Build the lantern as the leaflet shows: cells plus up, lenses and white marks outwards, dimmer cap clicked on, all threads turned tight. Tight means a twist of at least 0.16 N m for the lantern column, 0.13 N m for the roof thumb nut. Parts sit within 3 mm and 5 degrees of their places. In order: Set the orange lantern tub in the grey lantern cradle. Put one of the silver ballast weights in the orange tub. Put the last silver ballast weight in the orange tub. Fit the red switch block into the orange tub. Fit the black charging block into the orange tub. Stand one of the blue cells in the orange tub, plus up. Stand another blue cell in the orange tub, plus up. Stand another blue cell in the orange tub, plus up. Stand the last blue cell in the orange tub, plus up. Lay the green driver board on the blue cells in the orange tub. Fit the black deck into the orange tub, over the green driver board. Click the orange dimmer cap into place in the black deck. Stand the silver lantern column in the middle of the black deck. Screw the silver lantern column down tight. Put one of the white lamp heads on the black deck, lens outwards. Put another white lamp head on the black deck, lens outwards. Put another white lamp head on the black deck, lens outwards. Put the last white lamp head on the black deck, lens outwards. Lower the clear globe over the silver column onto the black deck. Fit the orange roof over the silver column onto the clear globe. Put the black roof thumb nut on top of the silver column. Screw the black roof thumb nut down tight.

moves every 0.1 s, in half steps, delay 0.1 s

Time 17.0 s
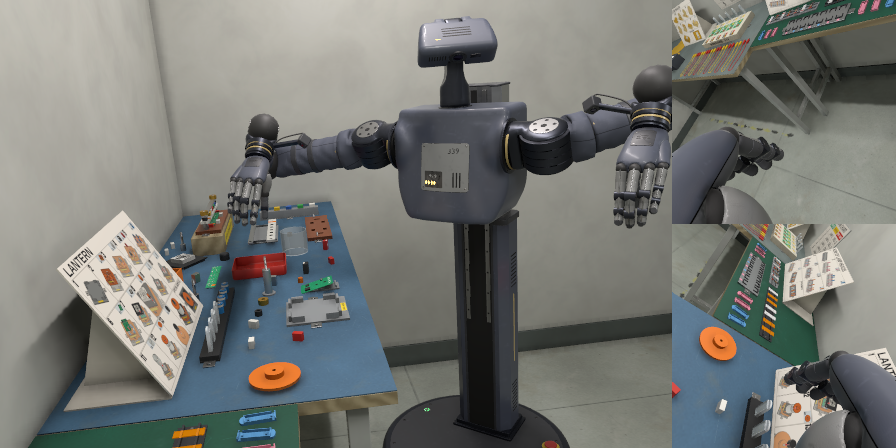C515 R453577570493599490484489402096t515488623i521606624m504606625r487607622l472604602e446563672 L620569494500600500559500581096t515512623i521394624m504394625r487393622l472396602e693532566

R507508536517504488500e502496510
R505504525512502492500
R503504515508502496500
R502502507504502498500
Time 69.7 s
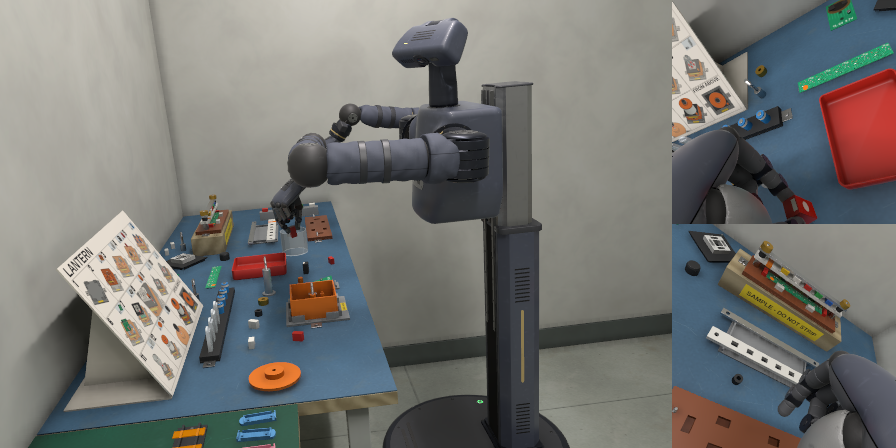C515 R484589741500600500400500509020t515523624i515572625m506544574r490540566l479539559e585553758 L463601631513599509585484550004t515467624i516441626m507455563r490458556l478458551e484544558

L483492442503440497500e509456479
L484492440504438498500e509468476
L484494443504440498500e507486472
L484496443504444498500e508480478
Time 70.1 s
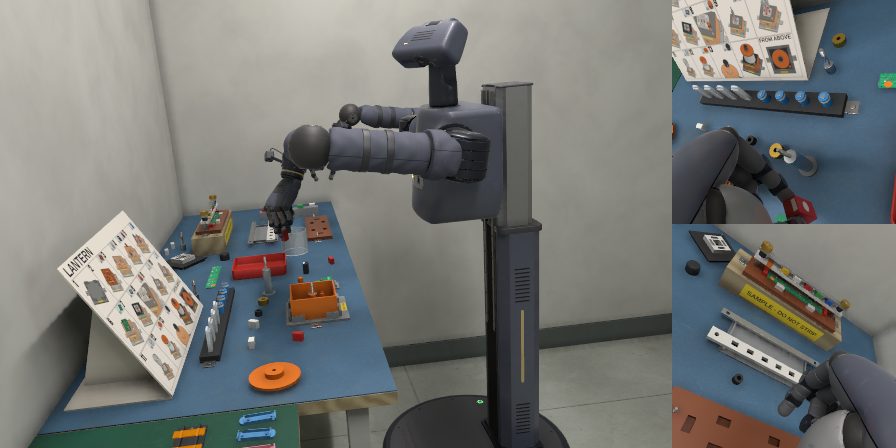C515 R484589741500600500400500509020t515523624i515572625m506544574r490540566l479539559e585553758 L459600619508598517554481582004t515467624i516441626m507455563r490458556l478458551e486538553

L487496453503454500500e508480481
L491496467500464500500e504492488
L495498483500480500500
hold
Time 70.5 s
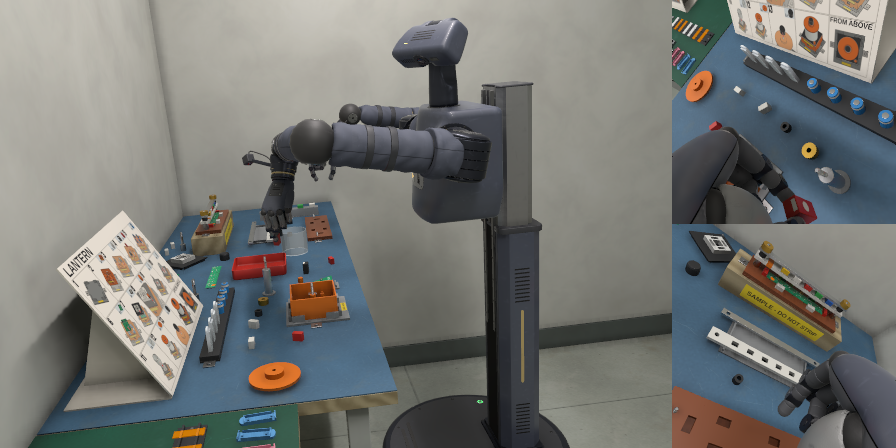C515 R484589741500600500400500509020t515523624i515572625m506544574r490540566l479539559e585553758 L456599610502598521526479594004t515467624i516441626m507455563r490458556l478458551e487536550

hold
hold
B500500504
B500500516
B500500534
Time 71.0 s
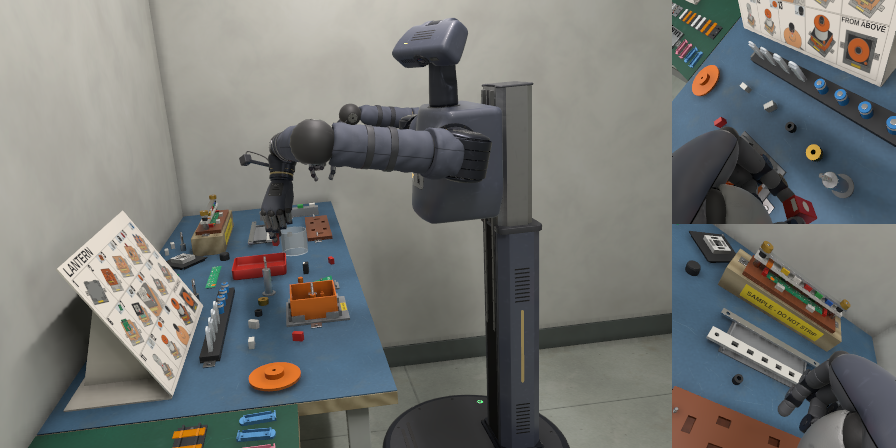C515 R483589740500600500400500508020t515523624i515572625m506544574r490540566l479539559e583553758 L456599609502598521524479595004t515467624i516441626m507455563r490458556l478458551e488536548

R498498496 L499500494 B500500550
R497498495 B500500561
L501500496 B500500566
B500500565
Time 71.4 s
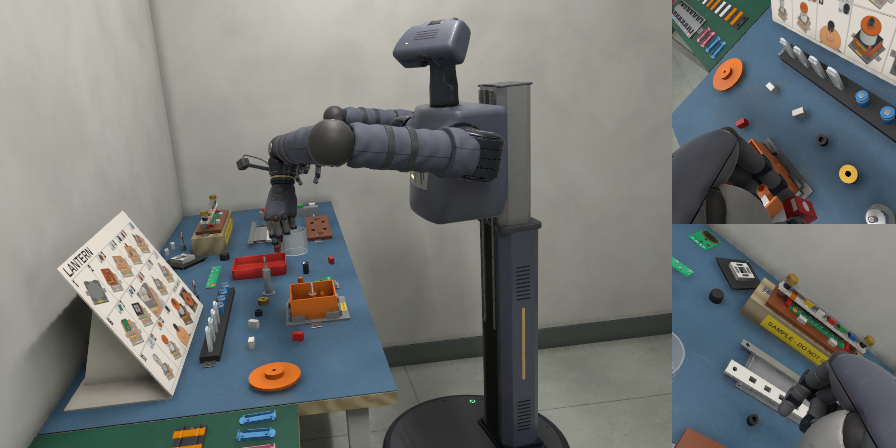C515 R466589723500600500400500493020t515523624i515572625m506544574r490540566l479539559e560553757 L460599590499598521509479597004t515467624i516441626m507455563r490458556l478458551e503536533

R500500500 B500500559
B500500548
R502500501 B500500534
B500500516
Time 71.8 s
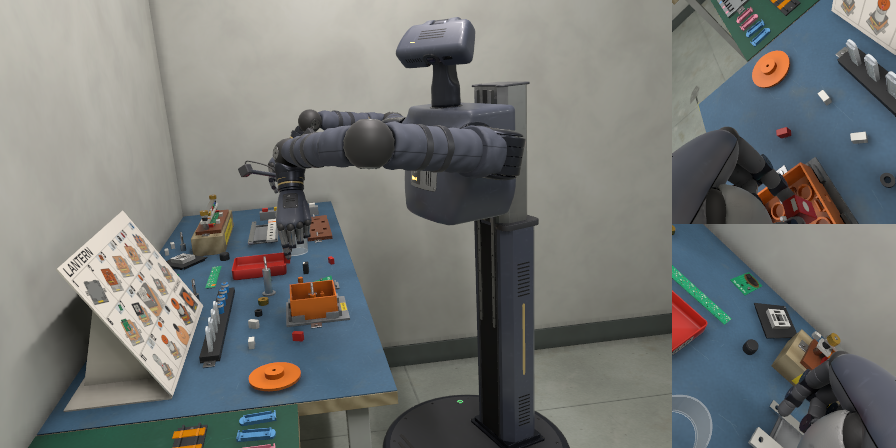C515 R451589703500600500403500477020t515523624i515572625m506544574r490540566l479539559e540553752 L467599571495598521493479598004t515467624i516441626m507455563r490458556l478458551e518536523

R503500505 L499500504
hold
hold
hold
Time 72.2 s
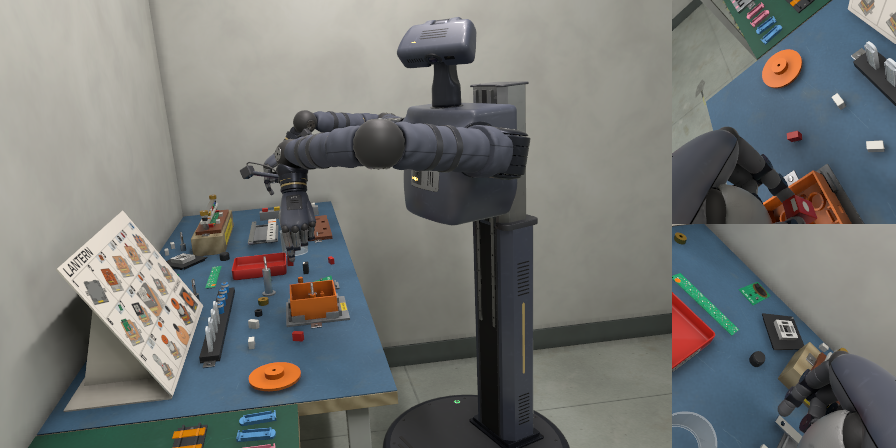C515 R451589702500600500403500475020t515523624i515572625m506544574r490540566l479539559e540553752 L468599570495598520492479597004t515467624i516441626m507455563r490458556l478458551e518536523

hold
L501512498
L500524500
L500536500
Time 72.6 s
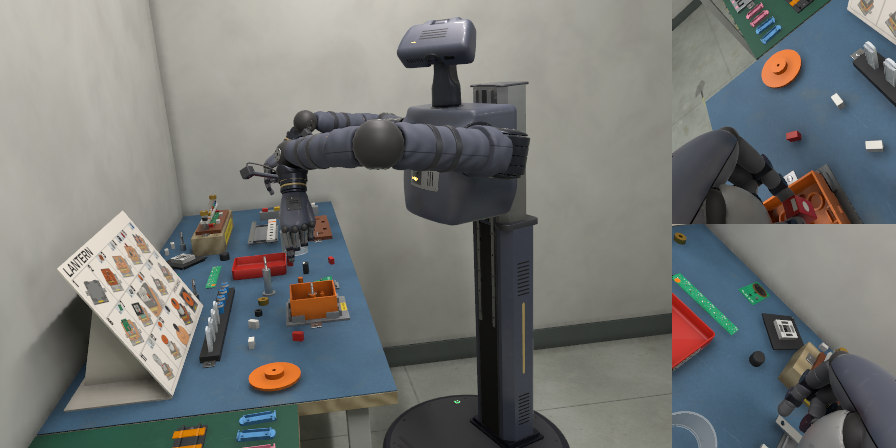C515 R451589702500600500403500475020t515523624i515572625m506544574r490540566l479539559e540553752 L468601569495598520492479597004t515467624i516441626m507455563r490458556l478458551e518537523

L501548498
L503560497
L503566497
L501558498
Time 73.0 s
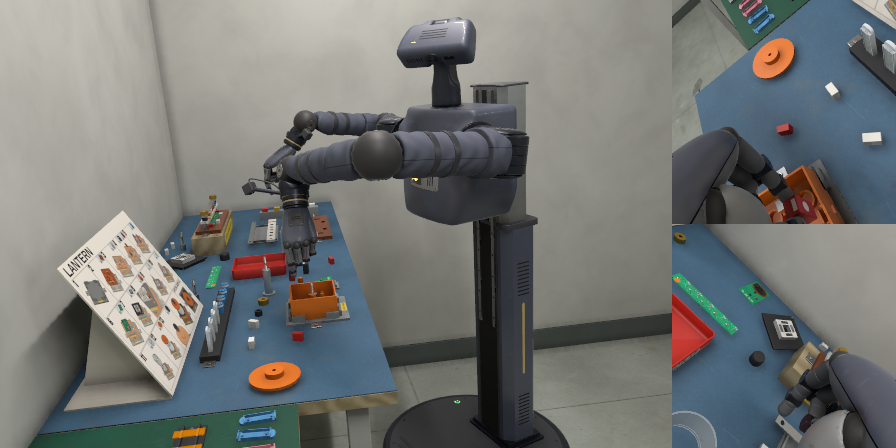C515 R451589702500600500403500475020t515523624i515572625m506544574r490540566l479539559e540553752 L468612569495598520492479597004t515467624i516441626m507455563r490458556l478458551e517544523

L501546498
L501534498e497512503
L501524498
L500510500
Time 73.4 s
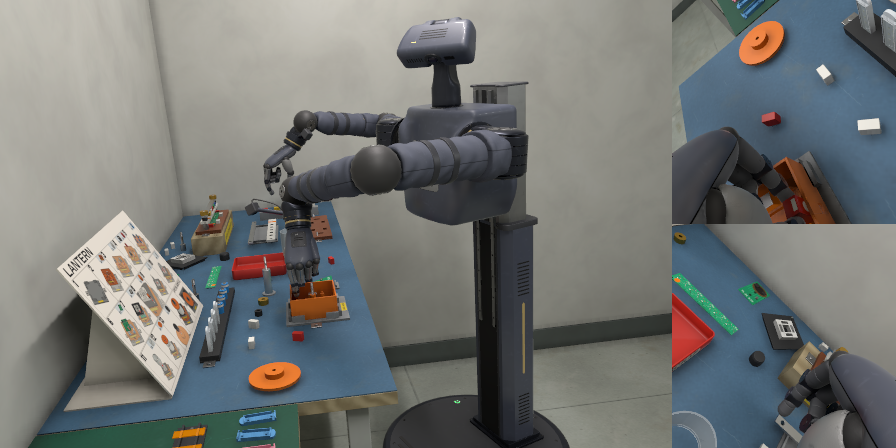C515 R451589702500600500403500475020t515523624i515572625m506544574r490540566l479539559e540554752 L469622569495598520492479597004t515467624i516441626m507455563r490458556l478458551e516548523

hold
L500500500
hold
hold
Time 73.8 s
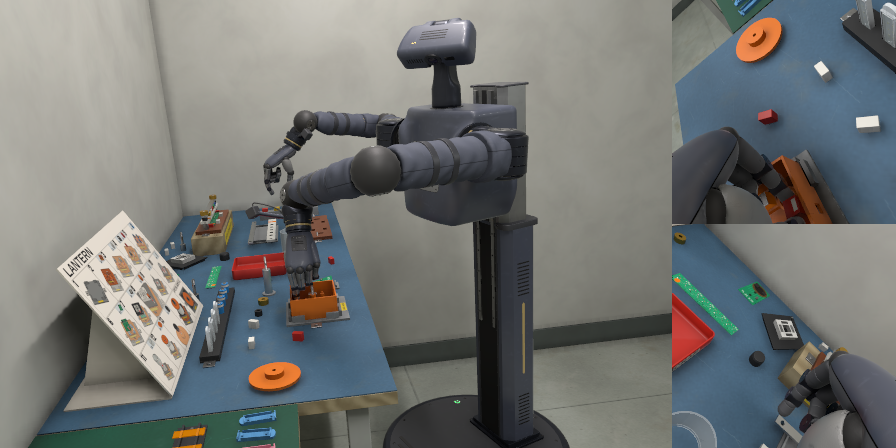C515 R451589702500600500403500475020t515523624i515572625m506544574r490540566l479539559e540554752 L469622569495598520492479597004t515467624i516441626m507455563r490458556l478458551e516548523

L499504502
L499508502501498498500
L499510502
L498508499
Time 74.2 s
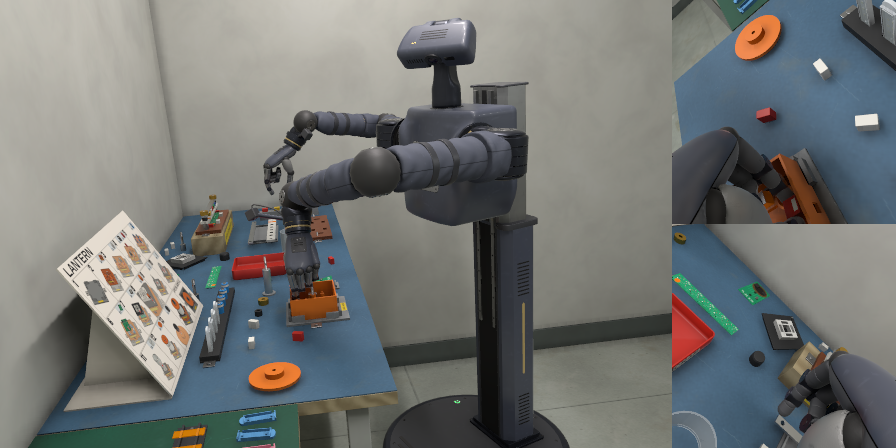C515 R451589702500600500403500475020t515523624i515572625m506544574r490540566l479539559e540554752 L468624569495598521491479597004t515467624i516441626m507455563r490458556l478458551e516549524

L500506497
L501504496
L500504497497500500500
L497504503488500496500
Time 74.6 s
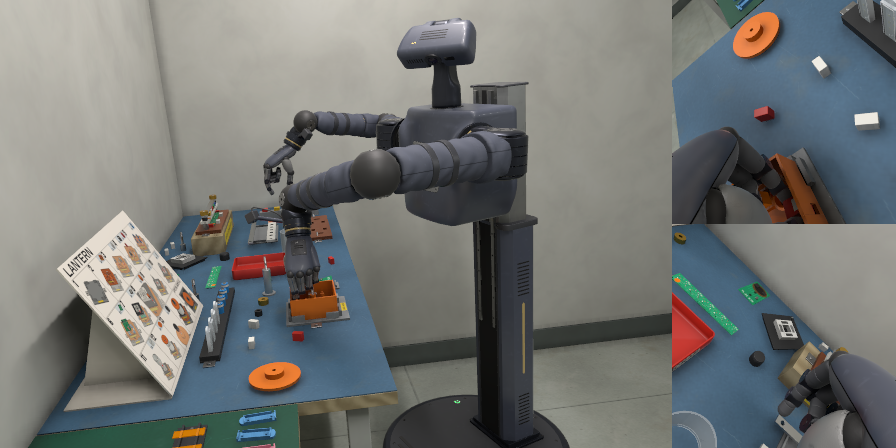C515 R451589702500600500403500475020t515523624i515572625m506544574r490540566l479539559e540554752 L468625569495598520491479597004t515467624i516441626m507455563r490458556l478458551e515550524

L498506509479500491500
L498508509476502491500
L498510509481502492500
L499510507485500493500
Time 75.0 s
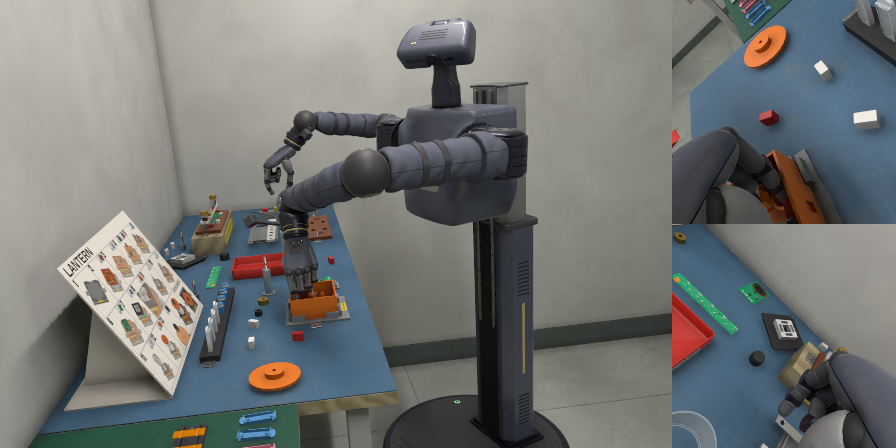C515 R451589702500600500403500475020t515523624i515572625m506544574r490540566l479539559e540554752 L468627570502600505491495599004t515467624i516441626m507455563r490458556l478458551e511551533

L499508504490500497500
L500504503
hold
hold
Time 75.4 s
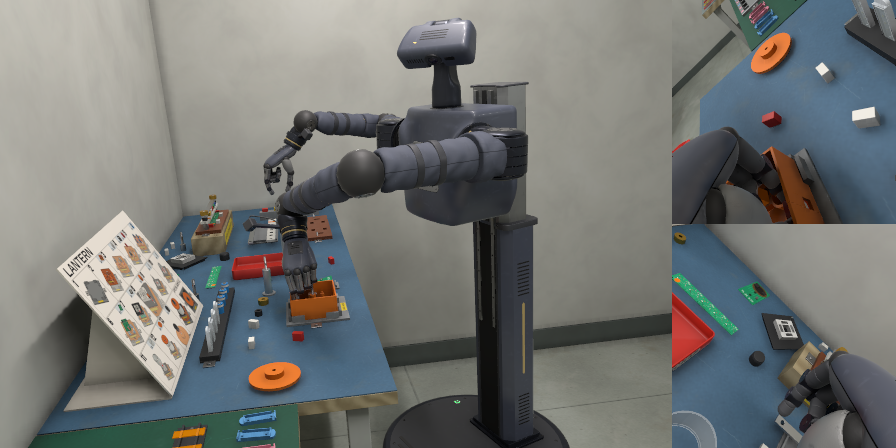C515 R451589702500600500403500475020t515523624i515572625m506544574r490540566l479539559e540554752 L468627570503600500491500600004t515467624i516441626m507455563r490458556l478458551e509551536

L500500500t502489496i502511496
Lt501496499i501504499
Lt500501500i500499500
L500498500t500502500i500498500
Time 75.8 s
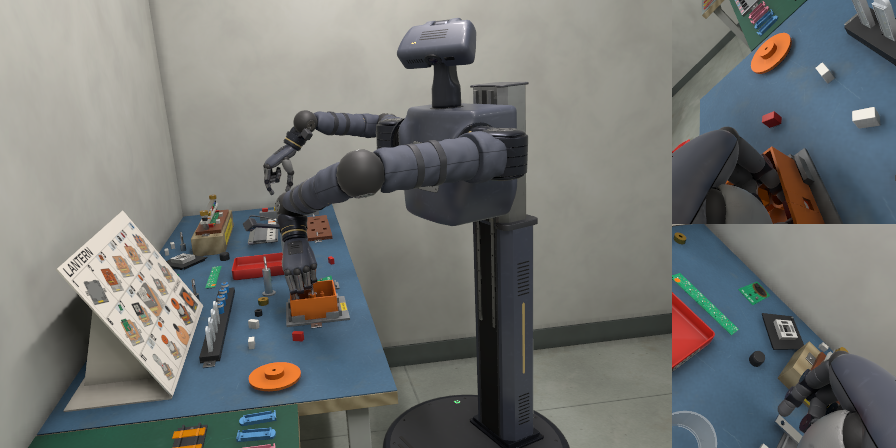C515 R451589702500600500403500475020t515523624i515572625m506544574r490540566l479539559e540554752 L468627570503600501491500600005t516468624i516440626m507455563r490458556l478458551e509551536

L501486498t500503500i500497500
L501470498t500504500i499496500
L500452500t500508500i499491500m500500502r500502503l500501501e504466495
L500442503500506500500t500506500m500501507r500502506l501502505
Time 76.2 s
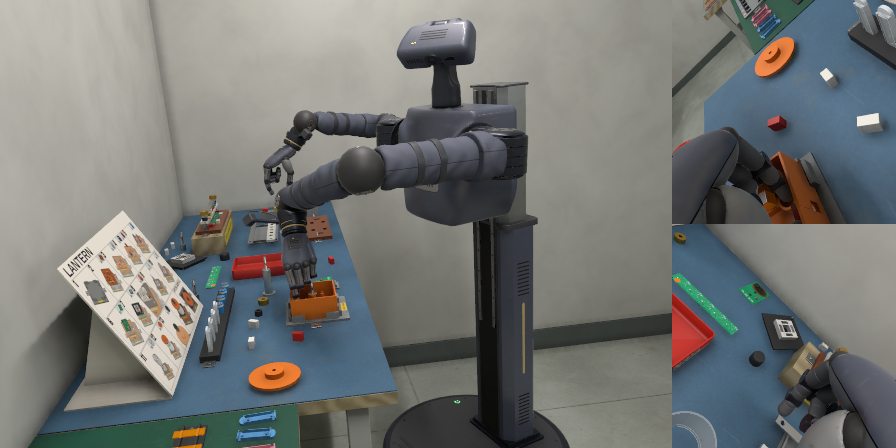C515 R451589702500600500403500475020t515523624i515572625m506544574r490540566l479539559e540554752 L468621570503600501491499600013t515473624i515435626m507455563r490458557l478458551e510547535

L501452511500522500500m500501505r500502506l500502504
L501470521501540498500m500503505r500500503l501501506
L497482532500552500500m500501504r500500502
L498488540500558500500r500500502l501501504
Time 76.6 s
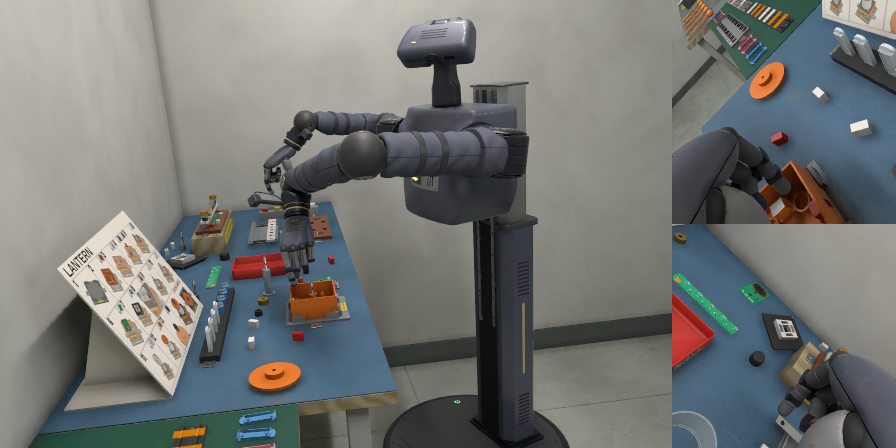C515 R451589702500600500403500475020t515523624i515572625m506544574r490540566l479539559e540553752 L468614575503600500517499598018t515477624i515430626m507458571r490460563l479460558e511541535

L500490544500562500500r500500502l500500502e503476503
L500494544500562500500m500499502r500500502l500500501e503476503
L499496543500562500500r500500502
L499496543500562500500
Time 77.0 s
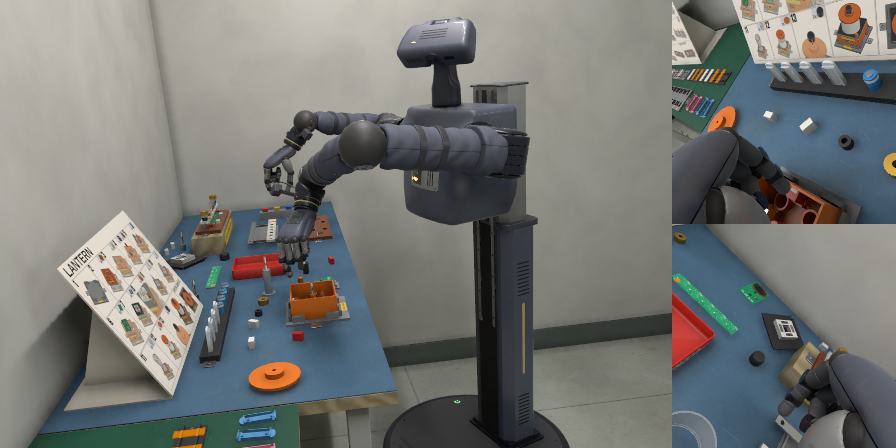C515 R451589702500600500403500475020t515523624i515572625m506544574r490540566l479539559e540553752 L468612584503600498560499580019t515477624i515429626m507457573r490460565l478461559e511537535

L499496543500560500500m499499501
L500496544502560501500e506488492
L500498544502560501500e508488491
L501500542500562500500e507492488
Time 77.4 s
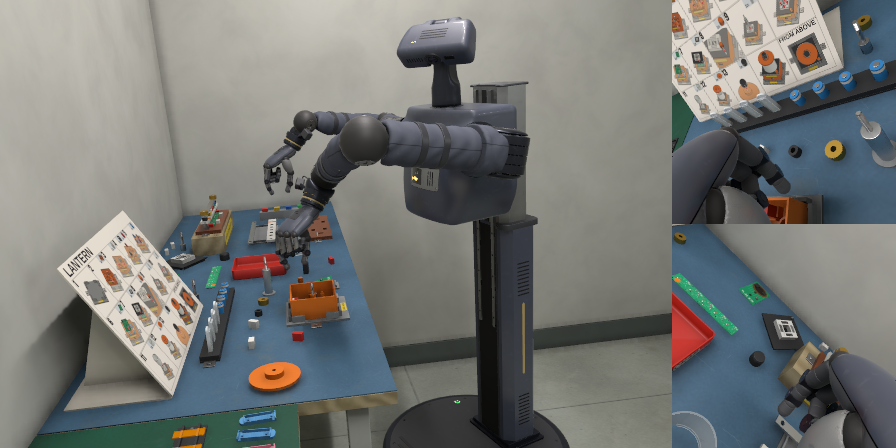C515 R451589702500600500403500475020t515523624i515572625m506544574r490540566l479539559e540553752 L468611594502600497589500545019t515477624i515429626m506456574r490460566l478461559e512534534

L500500541500562500500e506498489
L499500543502560501500e507498485
L500500544502560501500e506502487
L499500543502560501500e506502487
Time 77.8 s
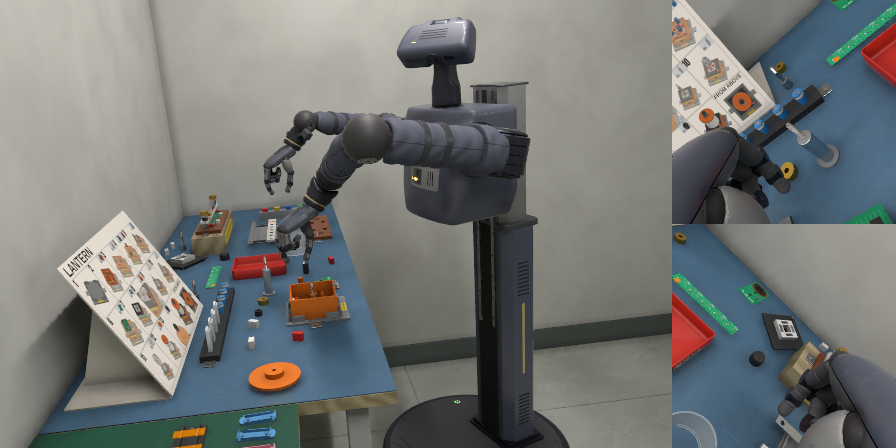C515 R451589702500600500403500475020t515523624i515572625m506544574r490540566l479539559e540553752 L468611603500600496600500500019t515477624i515429626m506456574r490460566l478461559e513534532

L499502543501562498500e504502493
L500502541501562498500e504500493
L499502543502560501500e500500500
L499502543502560501500
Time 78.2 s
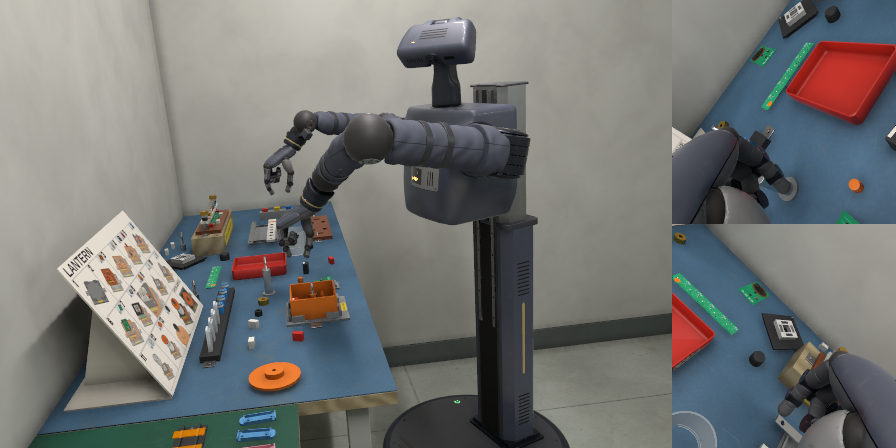C515 R451589702500600500403500475020t515523624i515572625m506544574r490540566l479539559e540553752 L467612613498600496590500455019t515477624i515429626m506456574r490460566l478461559e514534531

L500502544501562498500
L499502543501562498500
L497504542502560501500
L499504543502560501500
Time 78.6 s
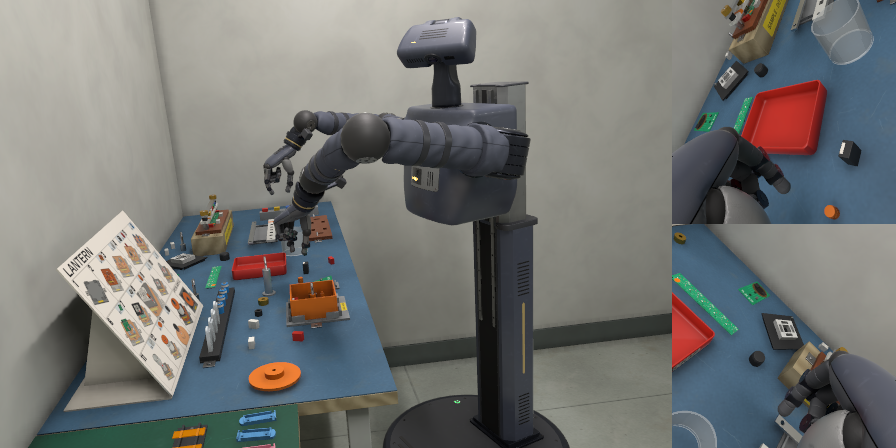C515 R451589702500600500403500475020t515523624i515572625m506544574r490540566l479539559e540553752 L467613622497600498560500420019t515477624i515429626m506456574r490460566l478461559e512535535

L500504541500562500500
L500506541500564500500
L499508543502562501500e483590525
L500508544502562501500e484598539
